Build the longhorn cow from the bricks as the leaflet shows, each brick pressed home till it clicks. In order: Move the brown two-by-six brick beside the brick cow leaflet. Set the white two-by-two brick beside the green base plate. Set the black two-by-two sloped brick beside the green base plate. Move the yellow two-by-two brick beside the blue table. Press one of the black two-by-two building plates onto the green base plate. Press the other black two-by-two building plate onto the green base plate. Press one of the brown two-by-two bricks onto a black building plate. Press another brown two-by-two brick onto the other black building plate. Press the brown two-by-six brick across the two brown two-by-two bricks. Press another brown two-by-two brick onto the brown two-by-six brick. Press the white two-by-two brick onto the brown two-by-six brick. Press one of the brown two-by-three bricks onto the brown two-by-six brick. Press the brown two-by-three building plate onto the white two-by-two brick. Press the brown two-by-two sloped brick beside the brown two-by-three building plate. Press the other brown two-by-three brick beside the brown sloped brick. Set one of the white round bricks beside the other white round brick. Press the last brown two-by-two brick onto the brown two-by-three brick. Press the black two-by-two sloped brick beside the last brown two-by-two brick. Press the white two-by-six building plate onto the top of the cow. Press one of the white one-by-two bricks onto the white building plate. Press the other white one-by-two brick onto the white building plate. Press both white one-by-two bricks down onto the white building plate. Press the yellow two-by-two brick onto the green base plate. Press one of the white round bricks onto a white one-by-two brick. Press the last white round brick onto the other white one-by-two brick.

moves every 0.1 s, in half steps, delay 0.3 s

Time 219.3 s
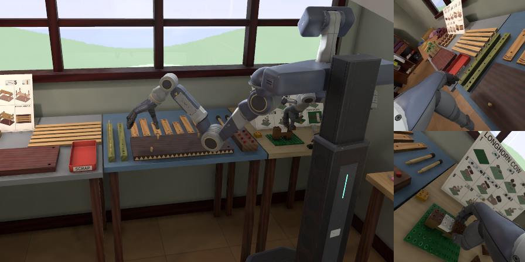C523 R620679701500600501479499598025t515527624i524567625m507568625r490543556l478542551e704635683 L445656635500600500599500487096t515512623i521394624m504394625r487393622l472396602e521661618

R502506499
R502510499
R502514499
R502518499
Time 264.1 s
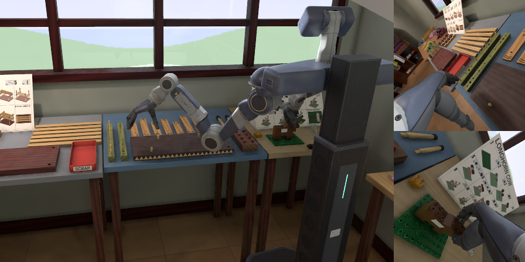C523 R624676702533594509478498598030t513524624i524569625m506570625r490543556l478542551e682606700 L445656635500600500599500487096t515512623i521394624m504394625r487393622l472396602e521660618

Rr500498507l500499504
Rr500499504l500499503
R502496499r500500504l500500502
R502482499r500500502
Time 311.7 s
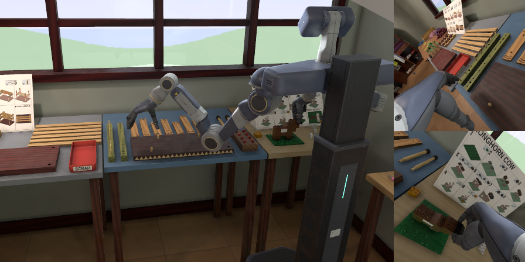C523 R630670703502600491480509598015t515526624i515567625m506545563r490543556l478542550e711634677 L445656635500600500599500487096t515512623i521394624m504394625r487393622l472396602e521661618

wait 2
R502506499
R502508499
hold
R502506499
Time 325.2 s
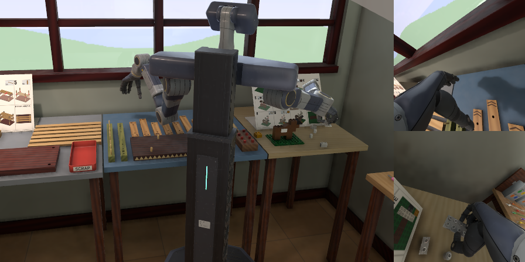C523 R675679726502599511599499486016t517525607i518567608m506544565r490541558l479541553e639628645 L417656745500600500568500427096t515512623i521394624m504394625r487393622l472396602e466660684

R403470454500482503500e515510465
R403472454500482503500e510510474
R401472456498480501500e506506482
R401474456498480501500e501506492
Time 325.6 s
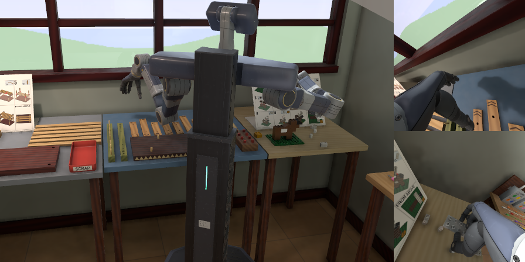C523 R656668717501599511600499499016t517525607i518567608m506545565r490541558l479541553e645628636 L417656745500600500568500427096t515512623i521394624m504394625r487393622l472396602e466660684

R407476456498482501500e499504498
R413482461498484501500e501492504
R432502469498486501500e504484505
R453522479498490501500e504486502
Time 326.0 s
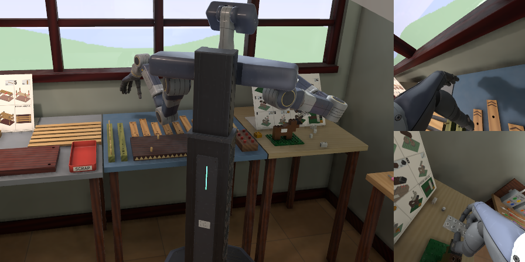C523 R635662708500599511599499513016t517525607i518567608m506544565r490541558l479541553e646630632 L417656746500600500568500427096t515512623i521394624m504394625r487393622l472396602e466660684

R476530489e503490500
R492526496e503492500
R499516498e502498499
R500508497
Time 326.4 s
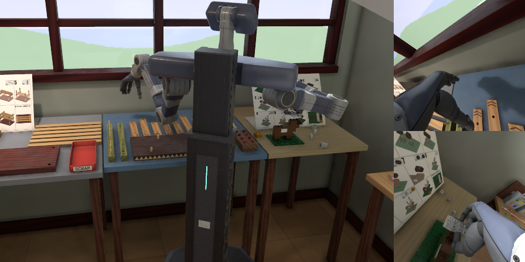C523 R624665703499599510598499520016t517525607i518567608m506545565r490541558l479541553e646627632 L417656746500600500568500427096t515512623i521394624m504394625r487393622l472396602e466660684

hold
hold
R500500500
hold
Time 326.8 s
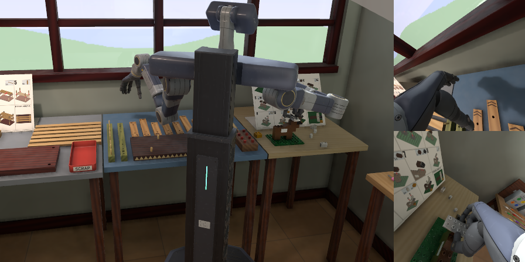C523 R623668703498599510598500520016t517525607i518567608m506545565r490541558l479541553e647627632 L417656746500600500568500427096t515512623i521394624m504394625r487393622l472396602e466660684

hold
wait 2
R503500498507502505500t500508496i501490495m500500501r500501500
R504502499510504510500t501516493i503484491
R504502499t502521490i504479488m501500500r500501499
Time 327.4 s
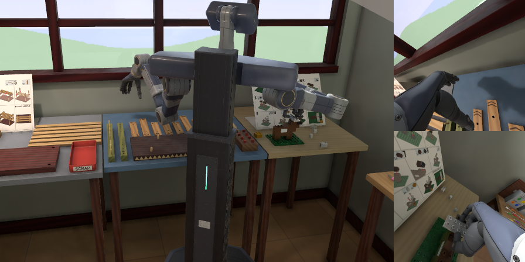C523 R623668703498599510598500520016t517525607i518567608m506545565r490541558l479541553e647627632 L417656746500600500568500427096t515512623i521394624m504394625r487393622l472396602e466660684

R502504499m500500499l500500499
R500504497502500499500t502523489i503478487m500500498r500501498
R500504497i503478488l500501499
R500504497
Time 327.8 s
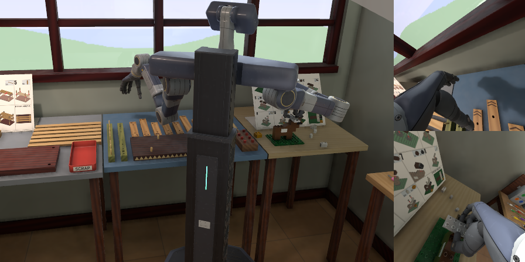C523 R624669704494599514598503519016t517525607i519567608m507545565r490542558l479541552e647629629 L417656745500600500568500427096t515512623i521394624m504394625r487393622l472396602e466660684

hold
R500504497
hold
R500502497
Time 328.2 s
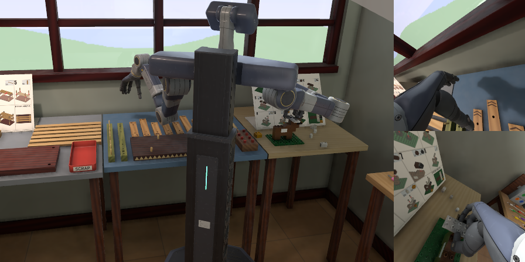C523 R624670704495599515598502518016t517525607i519567608m506544563r490543556l478542551e647629629 L417656745500600500568500427096t515512623i521394624m504394625r487393622l472396602e466660684

R500500497t502518492i502483491
Rt500506498i500494498
Rt500499500i500501500
Rt500498500i500502500
Rt500496501i500504500
Rt499495501i499505500
Rt499498499i498506499m500499505r500499502l501498502
Rm500499507r500498506l500499502
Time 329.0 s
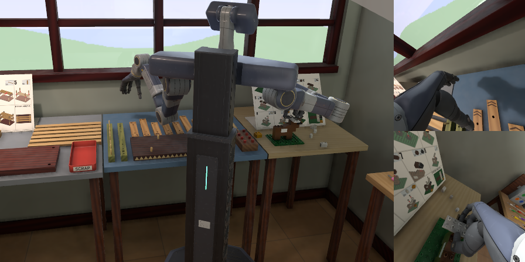C523 R624670704495599515598503518018t517524607i519568608m506544563r490543556l478542551e647629629 L417656746500600500568500427096t515512623i521394624m504394625r487393622l472396602e466660684

R500498500t500501499i498501500m500499507l500498505
R500488497t500501500i499499500m500500505r500499503
R500480497t501504500i500496500m500500504r500499505l501499506
R499484496499500498500t500503499i500497499
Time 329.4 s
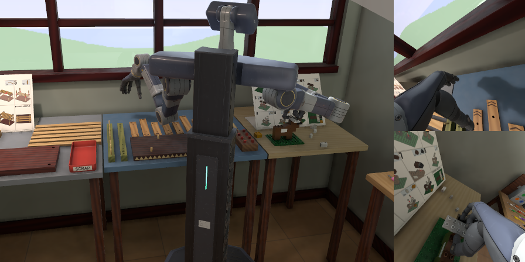C523 R624670704495599515598503518023t516521607i517574608m506543569r490541560l478541553e647629629 L417656746500600500568500427096t515512623i521394624m504394625r487393622l472396602e466660684

R499494496t500508497i501493497m500500499r500500501l501500500
R501498494497498500500t500503500i500496500m500500501r500500501l500500501
R502500493497498500500i500496501
R501500494498498497500t500500502i500497502l500500501e502490503
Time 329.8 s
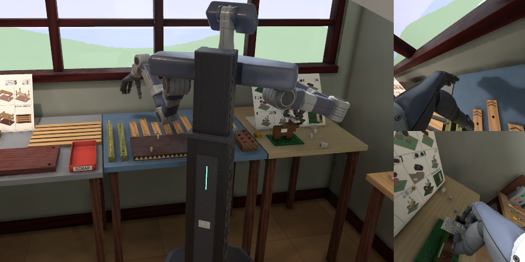C523 R624667703495599514598502519018t517524606i517570607m506543574r490540566l479539559e647628630 L417656745500600500568500427096t515512623i521394624m504394625r487393622l472396602e466660684

R501500494t500501500i500496500
R501498494499500498500t501503500i501496500
R501498494499500498500t501504500i501495500
R501500494498498497500t500504500i500495500
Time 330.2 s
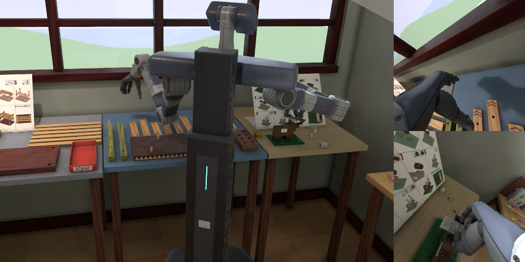C523 R624667702496599512598501520012t517527607i517565608m506543574r490540566l479539560e648627630 L417656745500600500568500427096t515512623i521394624m504394625r487393622l472396602e466660684

Rt500503500i500497500
Rt500503500
R500498497t500503500
Rt500500499i500497499
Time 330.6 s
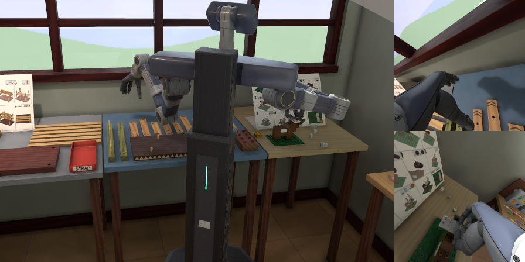C523 R624667702498599511598500521005t517532607i518560608m506543574r490540566l479539560e648626630 L417656746500600500568500427096t515512623i521394624m504394625r487393622l472396602e466660684

Rt500504497i501494497m500500497r500501498l500500498
Rt500500499i500499499m500501500r500501500l501500500
R500502497t500504499i500498499m500500499r500500499l500500499
R500506497498500501500t500499502i499503502m500500502r500500501l500500501
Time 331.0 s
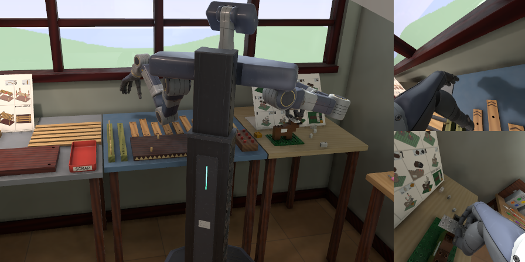C523 R625667701498599511598500521001t517534606i518558607m506543574r490540566l479539560e648626630 L417656746500600500568500427096t515512623i521394624m504394625r487393622l472396602e466660684

R500508497
R500508497
R500510497i500502501
R500514497i499503501
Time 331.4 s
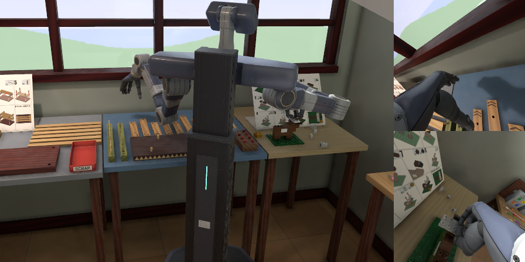C523 R625668701497599510598500521000t517537606i519557607m507543574r490540565l479539559e648627630 L417656746500600500568500427096t515512623i521394624m504394625r487393622l472396602e466660684

R500516497t500498502
R500516500t500497502i499503502
hold
R500514497t500497503i499503503
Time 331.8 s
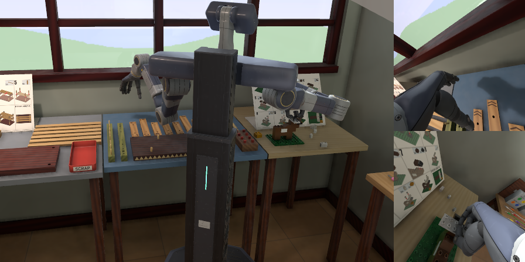C523 R625669701498599510598500521000t517537605i519557606m507543574r490541566l479539560e648627629 L417656745500600500568500427096t515512623i521394624m504394625r487393622l472396602e466660684

hold
Rt500496504i499504504
R500516497
hold
Rt500495505i499505504
hold
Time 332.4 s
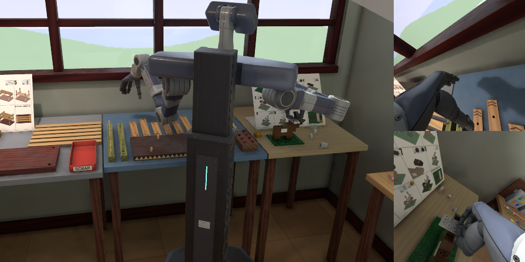C523 R625669701498599511598500521000t517537605i519557607m507543574r490541566l479539560e647628629 L416656745500600500568500427096t515512623i521394624m504394625r487393622l472396602e466660684

R499514498t500492505i498508504
R500506497t500491505i498509504
R500496497i498509504
R499478498t501492504e502480509
R498460497i500498498e506460511
R498454497t500501498i501495497e507450509
R498462497t499505497e506450508
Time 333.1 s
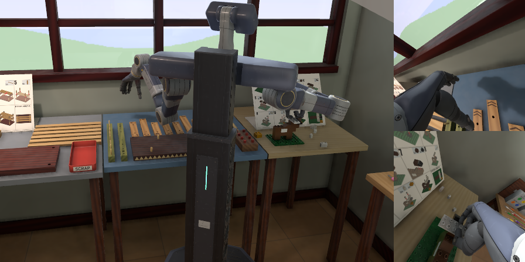C523 R625668701497599510598501521009t518531609i517566611m507543575r490541566l479539560e648626630 L417656746500600500568500427096t515512623i521394624m504394625r487393622l472396602e466660685

R500478497t499505497e502466506
Re500488503
hold
hold
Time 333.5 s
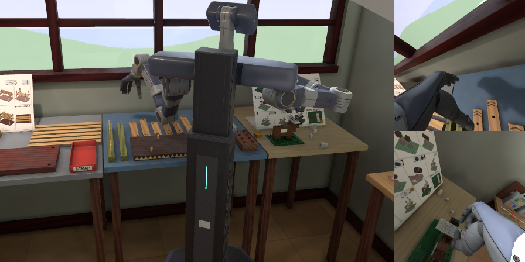C523 R624659701498599510598500521007t517531608i518562608m507543574r490541566l479539560e649616631 L417656745500600500568500427096t515512623i521394624m504394625r487393622l472396602e466660684

hold
Rt501497503i499504506
Rt500485514i497517515
Rt501468518i496533516
Rt498464512i499534508
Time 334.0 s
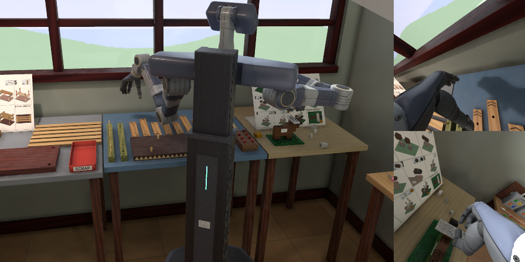C523 R625659701497599510598500521005t517533607i518562608m507543574r490541566l479539560e649616631 L417656746500600500568500427096t515512623i521394624m504394625r487393622l472396602e466660684

Rt499473503i501525500
Rt498486499
Rt498493498
Rt499497499
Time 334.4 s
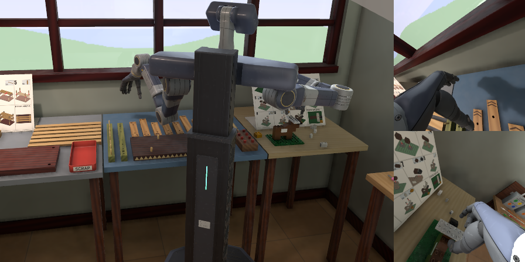C523 R625659701497599510598500521058t517498625i514598625m507543575r490541566l479539560e649616631 L417656746500600500568500427096t515512623i521394624m504394625r487393622l472396602e466660684

hold
Rt500502501i500499500
R514498492499500498500i500497501e507482489
R526498485499502498500t500503501i500495502e509468483
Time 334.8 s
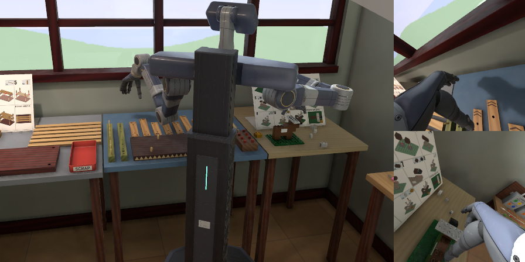C523 R625659701497599510598500521071t515488623i515606624m507543575r490541566l479539560e649616631 L417656746500600500568500427096t515512623i521394624m504394625r487393622l472396602e466660684

R532498482497504500500t500503500i500496501e511478476
R532496482t500504501i500495501e509490475
R530498484497502500500t500504501i500495501m500500499
R530498484497504500500t500514503i500488502m500500497r500500498l500500498
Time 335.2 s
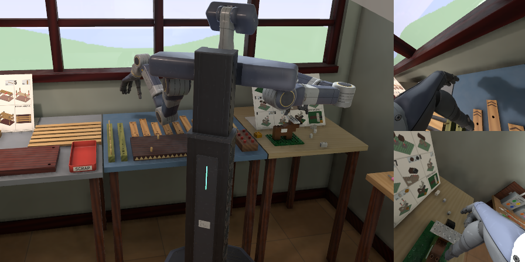C523 R629659699498600509598500519065t515492624i515601625m507543575r490541566l479539560e651612627 L417656745500600500568500427096t515512623i521394624m504394625r487393622l472396602e466660685

R530496484t500504500i500503499m499500500r500499500l501500500
R532496482499504498500t500500499m500500501r500500501
R532498482497504500500t500496498l500500501
R530498484497504500500t499500499i499503498
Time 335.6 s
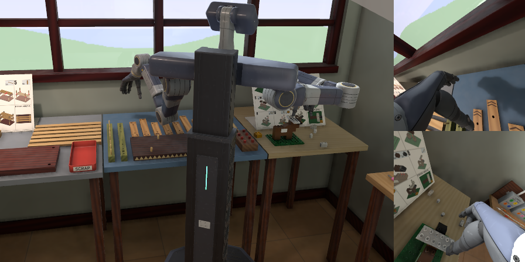C523 R636658696498600507598500517048t515502626i516587628m506543573r490540565l479539559e653611622 L417656746500600500568500427096t515512623i521394624m504394625r487393622l472396602e466661685

R530498484t500503500i500498498e504492479
R530498484499502498500t500504500i500500498
R531498481497504500500t500504500i500511498
R531498481497504500500t500504500
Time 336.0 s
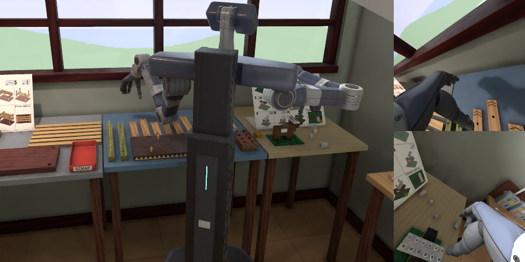C523 R643658692499600505599500515052t515500625i515591628m507543574r490540566l479539560e654610616 L417656746500600500568500427096t515512623i521394624m504394625r487393622l472396602e466660685

R530500484497502500500t500504500
R530504484499504498500t500504500
R530508484499504498500
R530514484497502500500t500507500e502498480
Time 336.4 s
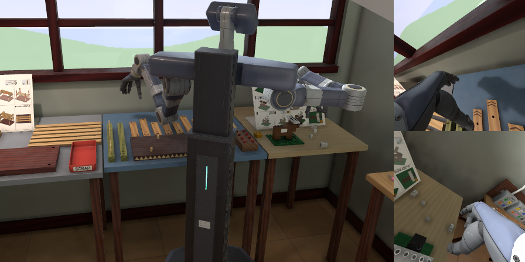C523 R650658688499600503599500512053t515505625i515601625m507543574r490540566l479539560e655610611 L417656745500600500568500427096t515512623i521394624m504394625r487393622l472396602e466660684

R529522482497502500500t500503500
R529532482499504498500t500503500
R526554485499504498500t500503500
R520574489e497532492
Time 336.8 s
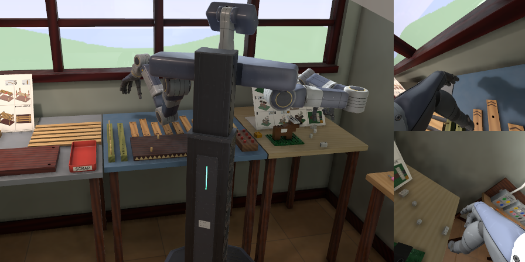C523 R657662685500600501599500510047t515510625i515601625m507543574r490540566l479539560e655611607 L417656745500600500568500427096t515512623i521394624m504394625r487393622l472396602e466661685

R511578494e496530498
R502570496500500500500t500502500
R498550497
R499530498t500502500
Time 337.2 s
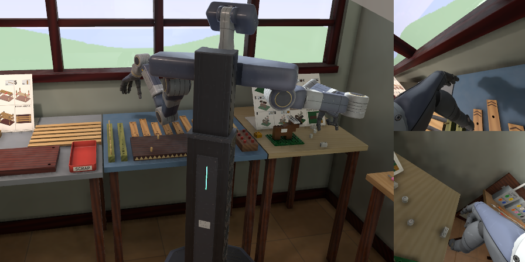C523 R662676683500600500600500508045t515513625i515602625m507543574r490540566l479539560e655617604 L417656745500600500568500427096t515512623i521394624m504394625r487393622l472396602e466660684

R499514498
R499504498
Ri500494502
Rt500510498i500483503m500500498r500500498l500500498
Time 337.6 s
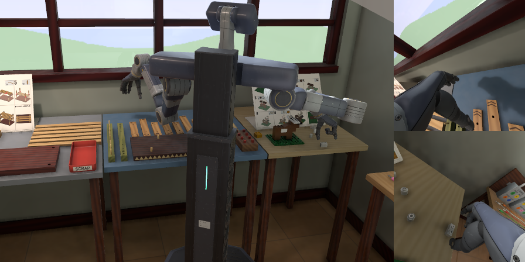C523 R662684683500600500600500508043t515515625i515602625m507543574r490540566l479539560e654622604 L417656745500600500568500427096t515512623i521394624m504394625r487393622l472396602e466660684

Rt500499500i500496500m499500500r500499500l501500500
Rt500499500i500494499
Ri500497498m500500501r500500501l500500501
Ri500492499
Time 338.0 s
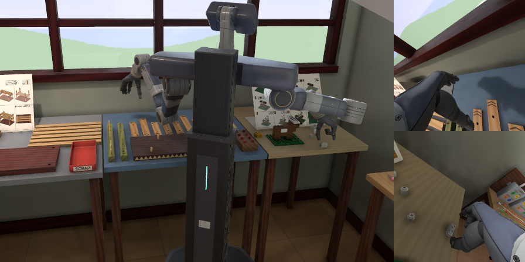C523 R662685683500600500600500508032t515520624i515590627m506543573r490540565l479539559e654622604 L417656745500600500568500427096t515512623i521394624m504394625r487393622l472396602e466660684

Ri500490500
Rt500508499i500492500r500500499
Rt502524495i502478497m500500497r500500497l500500498
R500502500t500501500i500497500m500501500r499500500l501500500
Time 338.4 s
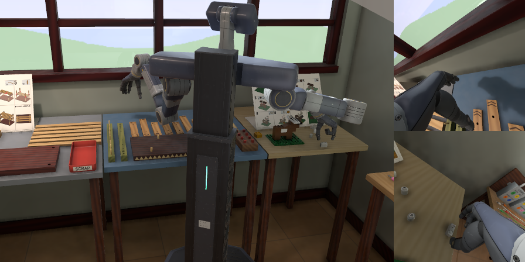C523 R662685683500600500600500508032t515516624i515584625m506543574r490540566l479539560e654622604 L417656745500600500568500427096t515512623i521394624m504394625r487393622l472396602e466660684

R501512502t499491501m500500501r500500501
R501522504l500500501
R501526502
R500522500
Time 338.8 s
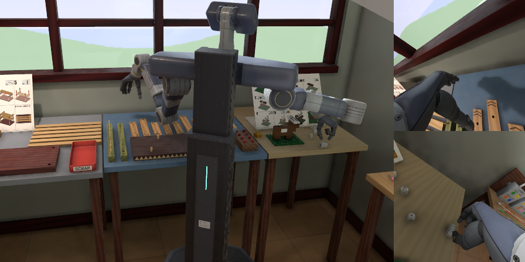C523 R662686683500600500600500508021t515523624i516574625m506544574r490540566l479539559e654622605 L417656745500600500568500427096t515512623i521394624m504394625r487393622l472396602e466660684

R499520498
R499518498e498506507
R500510497e499500508
hold
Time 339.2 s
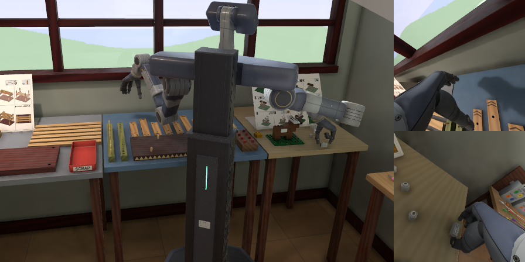C523 R662691684500600500600500508029t514516624i515577626m506543574r490540566l478539560e653626606 L417656746500600500568500427096t515512623i521394624m504394625r487393622l472396602e466660684

R499498498500500500500
Rt501505500i500495500
Rt501512500i500488500
Rt500512500i500487500
Rt500510500i500494500
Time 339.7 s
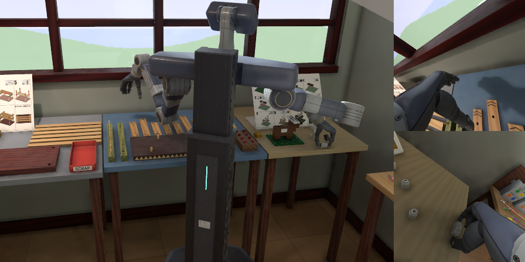C523 R662693684500600500600500508028t515517624i515576626m506543574r490540566l478539560e653625606 L417656745500600500568500427096t515512623i521394624m504394625r487393622l472396602e466660684

Rt500501500i500495499
Rt501509497i502488496m500500498r500500498l501500498
Rt502516495i503480494m500500497r500500497
Rt502520494i503481494m500500497l501500497
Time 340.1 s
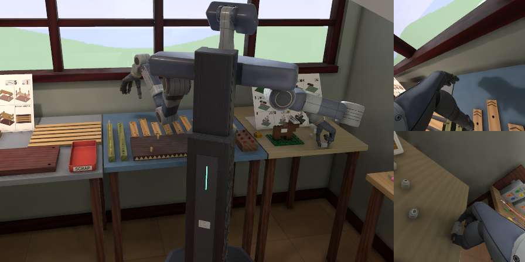C523 R662693684500600500600500508016t515525625i515569626m506543574r490540566l478539560e653625606 L417656745500600500568500427096t515512623i521394624m504394625r487393622l472396602e466660684

Rt502521494i503481494m500500497r500500497
Rm500500497r500500497l501500497
Rm500500497r500500497
Rm500500497r500500497l500500498
